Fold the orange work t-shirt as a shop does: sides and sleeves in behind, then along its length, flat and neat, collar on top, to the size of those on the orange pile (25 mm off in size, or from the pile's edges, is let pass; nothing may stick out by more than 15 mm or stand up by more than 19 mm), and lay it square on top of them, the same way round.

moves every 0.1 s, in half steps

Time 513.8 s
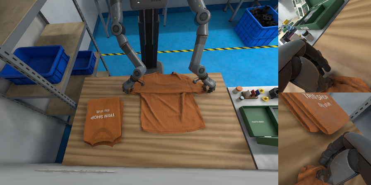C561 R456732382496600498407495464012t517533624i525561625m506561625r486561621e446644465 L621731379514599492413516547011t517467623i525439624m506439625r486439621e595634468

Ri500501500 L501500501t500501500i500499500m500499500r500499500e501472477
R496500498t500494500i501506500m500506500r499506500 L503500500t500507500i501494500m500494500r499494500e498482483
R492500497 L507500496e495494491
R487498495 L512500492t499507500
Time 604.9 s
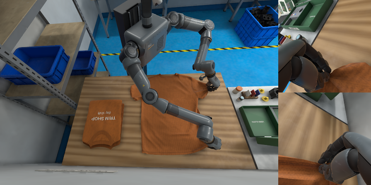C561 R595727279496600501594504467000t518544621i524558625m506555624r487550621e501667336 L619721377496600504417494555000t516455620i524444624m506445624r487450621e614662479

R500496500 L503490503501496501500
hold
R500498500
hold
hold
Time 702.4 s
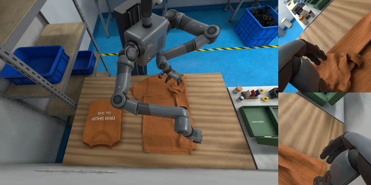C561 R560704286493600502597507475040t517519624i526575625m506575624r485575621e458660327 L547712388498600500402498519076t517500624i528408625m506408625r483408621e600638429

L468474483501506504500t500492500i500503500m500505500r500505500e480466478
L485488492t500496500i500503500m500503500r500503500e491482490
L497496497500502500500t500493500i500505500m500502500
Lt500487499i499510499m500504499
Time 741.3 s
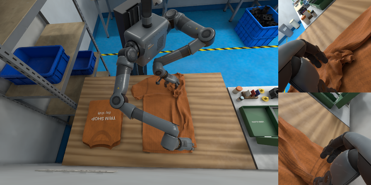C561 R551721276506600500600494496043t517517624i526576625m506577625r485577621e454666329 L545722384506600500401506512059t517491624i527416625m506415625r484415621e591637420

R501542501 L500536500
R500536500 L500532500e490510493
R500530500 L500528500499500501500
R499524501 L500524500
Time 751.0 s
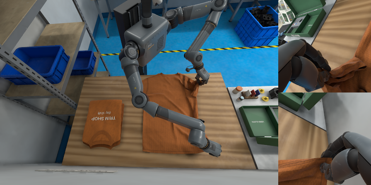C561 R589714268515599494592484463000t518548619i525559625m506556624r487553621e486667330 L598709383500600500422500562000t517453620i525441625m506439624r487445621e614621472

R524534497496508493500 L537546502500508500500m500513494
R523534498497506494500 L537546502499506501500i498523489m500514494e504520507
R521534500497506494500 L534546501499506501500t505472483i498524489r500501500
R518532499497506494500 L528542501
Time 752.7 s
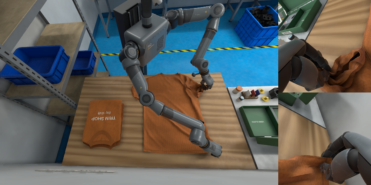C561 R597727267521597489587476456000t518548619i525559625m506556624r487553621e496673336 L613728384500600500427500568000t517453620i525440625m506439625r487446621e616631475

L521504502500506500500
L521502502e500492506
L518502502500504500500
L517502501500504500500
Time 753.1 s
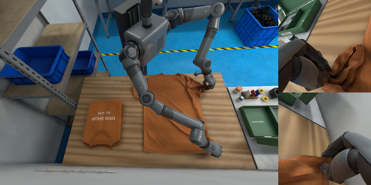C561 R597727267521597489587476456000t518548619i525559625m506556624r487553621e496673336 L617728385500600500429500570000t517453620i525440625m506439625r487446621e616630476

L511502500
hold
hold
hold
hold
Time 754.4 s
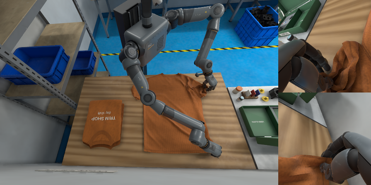C561 R598730267521597489587476456000t518548619i525559625m506556624r487553621e498673337 L620730384500600500430500572014t517468624i525437625m506437625r486438621e616632476

L494454508t500509500i501492500m500492500r499492500
L485438516t500501500i500499500m500498500r500498500e492456524
L479428525t500505500i501494500m500494500r499494500
L473424530t500502500i500498500m500498500r500498500
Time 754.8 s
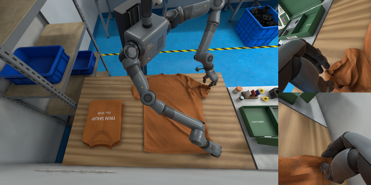C561 R598730267521597489587476456000t518548619i525559625m506556624r487553621e498673337 L616715388500600499430500571028t517476624i526431625m506431625r485431621e615623482

L475436529t500507500i501492500m500493500r499493500
L479452525t500510500i501490500m500490500r499490500
L487474512
hold
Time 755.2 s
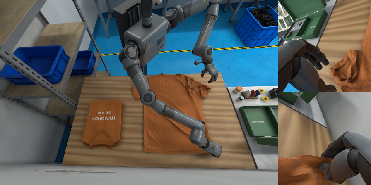C561 R598730267522597489587476456000t518548619i525559625m506556624r487553621e498673337 L612707392500600499430500571048t517485624i526421625m506421625r485421621e612618490

L500500500
hold
hold
hold
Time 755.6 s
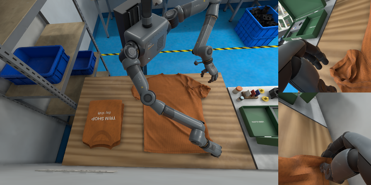C561 R598730267521597489587476456000t518548619i525559625m506556624r487553621e498673337 L612707392500600500430500572049t517486624i527420625m506420625r484420621e612618490

hold
R499498499
hold
hold
hold
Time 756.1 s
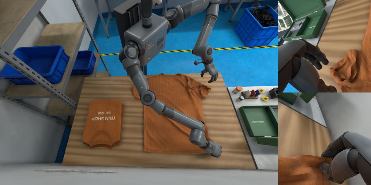C561 R598729267521597489587476456000t518548619i525559625m506556624r487553621e498673337 L612707392500600500430500572049t517486624i527420625m506420625r484420621e612618490

L502502487501496499500t500504500i500496500m500496500r500496500
L505502476501490499500t500502500i500498500m500498500r500498500
L506504468503488500500t500507500i501493500m500493500r499493500
L506508465501486501500t500502500i500498500m500498500r500498500e505498452
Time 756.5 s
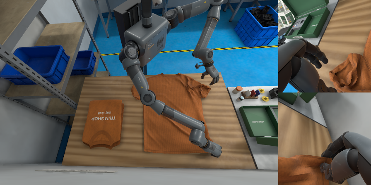C561 R598729267521597489587476456000t518548619i525559625m506556624r487553621e498673337 L613707388500600501426499567056t517489624i527417625m506417625r484417621e613619483

L507512464500486500500t500507500i501494500m500494500r499494500e504502448
L507516466499486499500t500502500i500498500m500498500r500498500e504508451
L507520469500486500500t500507500i501493500m500493500r499493500
L506524471500488500500t500502500i500498500m500498500r500498500
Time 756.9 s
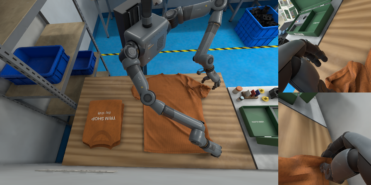C561 R598729267522597489587476456000t518548619i525559625m506556624r487553621e498672337 L615711379499600501418499558069t517496624i528410625m506410625r484410621e614620472

L504528478500490500500t500507500i501494500m500493500r499493500
L504528483500494500500t500503500i500498500m500498500r500498500
L502530490500496500500t500508500i501493500m500493500r499493500
L499532496t500511499i501490500m500489500r499489500
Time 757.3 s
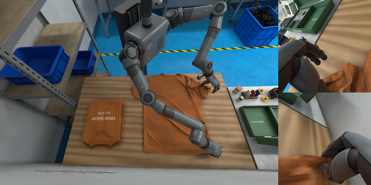C561 R598729267521597489587476456000t518548619i525559625m506556624r487553621e498673337 L615717376499600502416498554079t516501624i528406625m506406625r483406621e614624466

L499534499t501511498i501489499m500488500r499489500
L500538500r499493500e502518490
L500536500e500518489
L499534501t500501500e500520489
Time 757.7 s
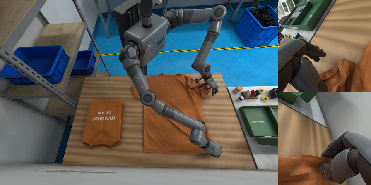C561 R598730267521597489587476456000t518548619i525559625m506556624r487553621e498673337 L615726376499600502416498554096t517512622i529395624m506394625r482394621e615629463

L500528500
L500522500
L500518500
L500514500
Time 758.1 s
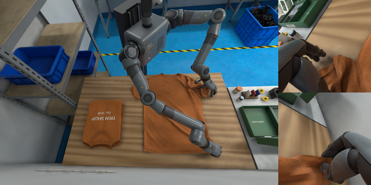C561 R598729267521597489587476456000t518548619i525559625m506556624r487553621e498673337 L615731376499600502416498554096t517512622i529395624m506394625r482394621e615632462

L499510501
L499508501
hold
hold
hold
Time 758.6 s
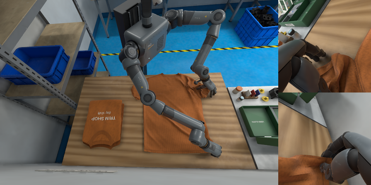C561 R598729267521597489587476456000t518548619i525559625m506556624r487553621e498673337 L615732376499600501416499554096t517512622i529395624m506394625r482394621e615634461

L500502500497500500500
hold
L501502501
hold
L500502500
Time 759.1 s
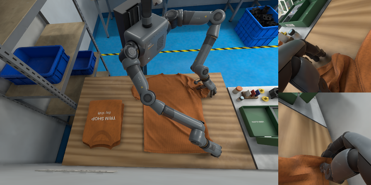C561 R598729267522597489587476456000t518548619i525559625m506556624r487553621e498673337 L615732376500600500416500554096t517512622i529395624m506394625r482394621e615634462

L500504500
hold
L500502500
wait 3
L500502500503498503500
L500500500t500498501i500501501m500501500r500505500
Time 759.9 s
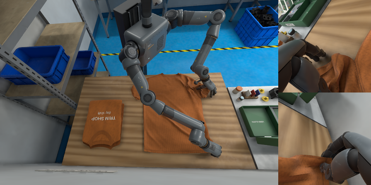C561 R598729267522597489587476456000t518548619i525559625m506556624r487553621e498673337 L615732376499600501416499554096t517512622i529395624m506394625r482394621e615634462

R500500500 L501502499t500490503i500506502m500503501r501506500
L506502497t500478504i499512503m500508501
L506502497500500503500t500463503i498521504m500514501r500505500
L506502497i499517502
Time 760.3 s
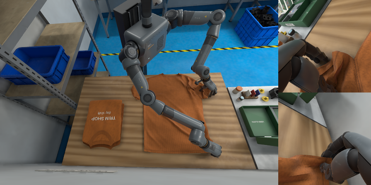C561 R598729267522597489587476456000t518548619i525559625m506556624r487553621e498673337 L616732375499600501416499553071t517492626i528408627m506399625r483401621e615634461

L504504499t501477499i499513500m500511500r500504500
L504504499501500501500t501484497i499511499m500507500r500504500
L504504499t502475488i498527493m500525497r501508500
L504504499t502483491i498521494m500521497
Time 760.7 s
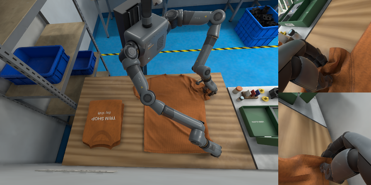C561 R598729267521597489587476456000t518548619i525559625m506556624r487553621e498673337 L617732375498600501416498553013t518458620i525433624m506423624r483409621e615634461

L504502499503500503500t500508499i500501498m500505499r500502500
L504498496t498521505i501491502m500499501r501513500
L506496495t498529505i501485502m500492501r501509500
L504498496t499516503i501493501m500499501r501511500
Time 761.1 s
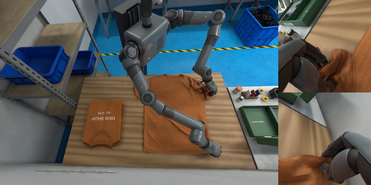C561 R598729267522597489587476456000t518548619i525559625m506556624r487553621e498673337 L618732374497600502416496553039t517479623i526424625m506423624r484419621e615634461

L504500496t500513500i501491500m500493500r500499500
L506500497501500501500t500503500i500498500m500499500r500501500
L506500497t500507500i501492500m500494500r499494500
L504500496t500503500i500495500m500498500r500498500
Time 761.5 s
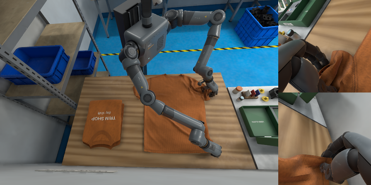C561 R598729267522597489587476456000t518548619i525559625m506556624r487553621e498673337 L619732373496600502416495553053t517488624i527419625m506418625r484418622e615634460

L504500496t500503500i501494500m500497500r500497500
L506500497501500501500t500499500i500499500m500501500r500502499
L506502497i500501500
L504502496t500496500i500504500m500504500r500504500
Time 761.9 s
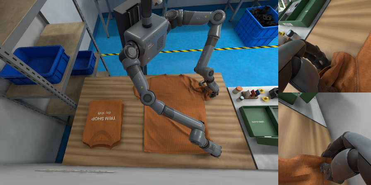C561 R598729267522597489587476456000t518548619i525559625m506556624r487553621e498673337 L621732373495600503416495553053t517488624i527418625m506419625r484419621e615634460

L503502497501500501500t500499500i500501500m500501500r500504500
L503502497t500490499i500505500m500502500r500504500
Lt501480497i499510499m500505499r500504500
Lt502475495i499514498m500508498
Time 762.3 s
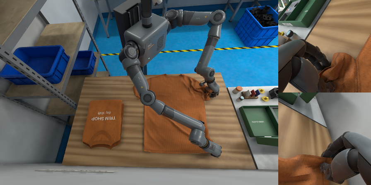C561 R598729267521597489587476456000t518548619i525559625m506556624r487553621e498673337 L621732372495600503416494553039t517478623i526423624m506422624r485423621e614634459

Lt500507501i500499500m500500501r500498500
Lm500497501
Li501491501
Lm500497500
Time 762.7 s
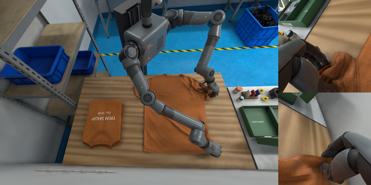C561 R598729267522597489587476456000t518548619i525559625m506556624r487553621e498673337 L621732372495600503416494553045t517484624i526422624m506422624r485422621e614634459

Li500496501m500498500
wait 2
L501504499t500498500i500500499r500504500
L504504496499502499500t500491499i500505499m500502500r501506500
L504504496497502497500t501481497i499510499m500505499
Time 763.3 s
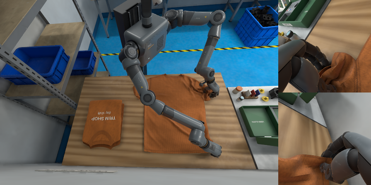C561 R598729267522597489587476456000t518548619i525559625m506556624r487553621e498673337 L621732372496600503416495554043t517482624i526423624m506422624r485425621e615634459

L501504499497500497500t502474494i499514498m500507499
L499504501t501483495m500507499r500504500
L497504500499500499500t500495499i500505500m500505500r500505500
L497504500t500503501
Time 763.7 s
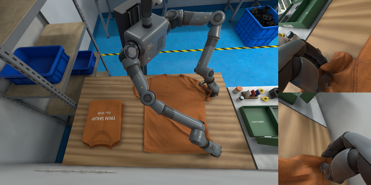C561 R598729267521597489587476456000t518548619i525559625m506556624r487553621e498673337 L622733371498600501416497554011t518461619i525436623m506430623r485430621e615635460

L497504503t499510503i500496501m500500501r500500501
L496504504501500501500t499513503i501494501m500499501r500498500
L496506504t499513503i501493501r500497500
L496506504t499507502i500496501m500502501r500500499
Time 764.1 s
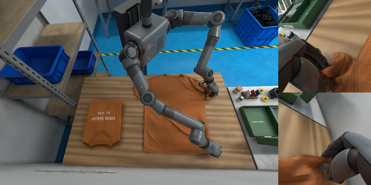C561 R598729267522597489587476456000t518548619i525559625m506556624r487553621e498673337 L621733372498600501416498554025t517473623i525433624m506429624r485430621e615635460

L494506505t500501501i500497501m500499501r500503500
L494508505t501490498i500503500m500501500r500505500
L496508504503500503500t502479495i499510498m500505499
L493508504t503469488i499518495m500509497
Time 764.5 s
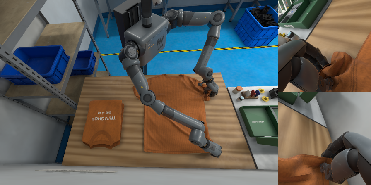C561 R598729267522597489587476456000t518548619i525559625m506556624r487553621e498673337 L620733372498600501416497554017t518466622i525433624m506431624r486434621e615635460

L493506504t504469485i498520493m500511496r500502500
L496504504t503477488i499516494m500509497r500504500
L496504504t503481491m500506499
L494506505t504479489i498519493m500507498r500504500
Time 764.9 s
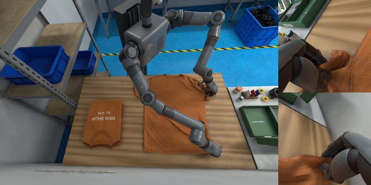C561 R598729267522597489587476456000t518548619i525559625m506556624r487553621e498673337 L619733373497600502416497554000t518454618i525438623m506438622r486437621e615635460

L494506505m500508498r500503500
L494506505503500503500t504478487i498521492m500509497r500503500
L494508505t504477487i498522492
L494508505t504476487m500509497r500502500
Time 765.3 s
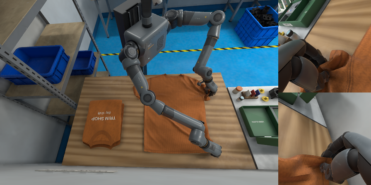C561 R598729267522597489587476456000t518548619i525559625m506556624r487553621e498673337 L619733373497600502416496554000t518453618i525438624m506439623r486440621e615635461

L494508505i498523491r500502500
L494508505t505476486m500510496r500502500
L493508507t505475486i498524490m500511496r500502500
Lt505475485
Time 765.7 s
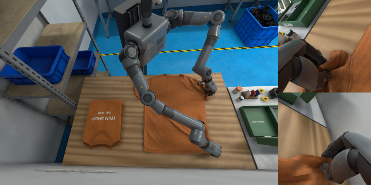C561 R598729267522597489587476456000t518548619i525559625m506556624r487553621e498673337 L618732374497600502416496554000t517453619i525437624m506439624r486443621e615635461

L496506504i498525490
Lm500511495r500501500
Lt505474485
L497508503i498525489m500512495r500501500
Lr500501500
hold
Li498526489r500501500
Lt505473484
L498504504
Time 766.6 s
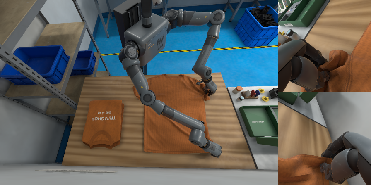C561 R598729267522597489587476456000t518548619i525559625m506556624r487553621e498673337 L618732374497600502416496554000t517453619i525438625m506439624r487445621e615635461

R503502500500498500500 L498498504
L500492508
R503500500 L502488511499500499500
R503500500 L502488514497500497500
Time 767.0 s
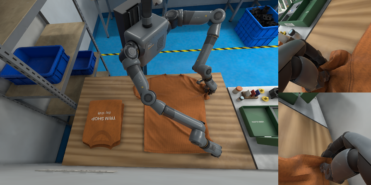C561 R598730267522597489587476457000t518548619i525559625m506556624r487553621e499672337 L618731376497600502416497554000t517453620i525438625m506439624r487445621e615634463

L499494517499498496500
R503500500 L501498518499496496500
R503500500 L499500517499496499500
R503500500 L501500518500496500500
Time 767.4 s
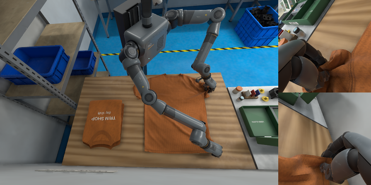C561 R599730267522597489587476457000t518548619i525559625m506556624r487553621e500672338 L618730379499600501414499552000t517453619i525438625m506439624r487445621e616633466

L502500520501494501500
R501500501 L499498517500494500500
L498498515500496500500
L498500513
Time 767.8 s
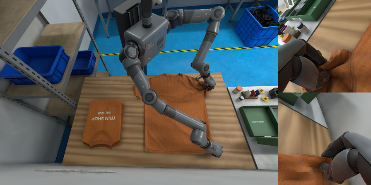C561 R599730267522597489587476457000t518548619i525559625m506556624r487553621e500672338 L618730383499600501413498549000t517453620i525438625m506439624r487445621e616633469

R500500500 L500500506500498500500
hold
hold
hold
R497490500501498501500 L496478501500498500500
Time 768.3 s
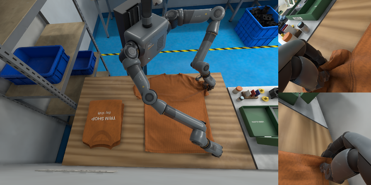C561 R599730267522597489587476457000t518548619i525559625m506556624r487553621e500672338 L618730384499600501412498548000t517453619i525438625m506439624r487445621e616633469

R497478500501494501500 L493456501500494500500e497472506
R493472498501492501500 L487448501500492500500e496466501
R487474498501492501500 L480450502501492499500
R483476499501492501500 L473452500500492497500
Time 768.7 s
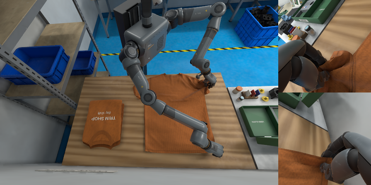C561 R598725267521597491589477461000t518548619i525559624m506556624r487553621e498669336 L615721384499600500410499544000t517453620i525438625m506439624r487445621e615627470

R479480500503492503500 L466454501500490497500m500513495
R477480499503492503500 L460456501500492500500
R475482499501492501500 L455462501500492500500r500501500
R470484500501492501500 L449466501500492500500t505472483i498526488e492480480
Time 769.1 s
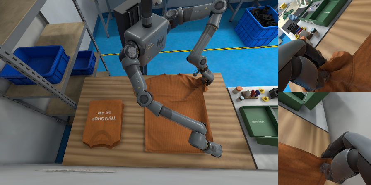C561 R593720267520598493592479467000t518548619i525559624m506556624r487553621e492669333 L606710384500600500407500537000t517453620i525438625m506439625r487445621e615623469

R467486500500492503500 L445470502501492499500m500513494e493480474
R466488499500492503500 L442474502501492499500e492488467
R465490500503490503500 L441480500500492500500e492490464
R465494500503490503500 L436486501500492500500
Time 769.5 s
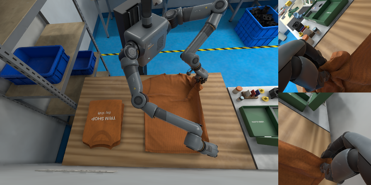C561 R585718267518598495594481473000t517548619i525559624m506556624r487553621e485668330 L593705384500600500405500531000t517453620i525438625m506439625r487446621e613620463

R466498501501492501500 L436492501501492499500
R465498500500492503500 L441496500500492497500
R467500500501492504500 L442502502499492499500
R470504500503492503500 L445508502500492500500
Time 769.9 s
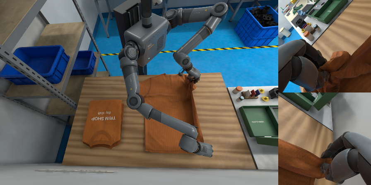C561 R579717267516599496596483478000t517548619i525559624m506556624r487553621e479668329 L581704384502600500403502526000t517453620i525438625m506439625r487446621e610621453

R470506500501492501500 L449514501500492500500
R472510499500490503500 L452518501500492500500e478512450
R473512500500490503500 L452522501500492500500
R476512500501492501500 L455528501500492500500
